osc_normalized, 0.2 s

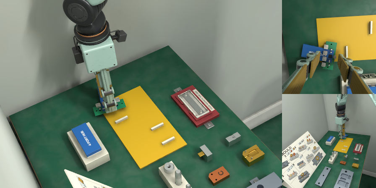R 565 -647 56, -1 1 -100, 20 98 1, 56. Camera 836 198 996, -28 -62 -73, -87 49 -8

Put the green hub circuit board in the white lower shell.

[0.002, 0.000, -0.054, -0.006, 0.003, 0.004, 0.33]
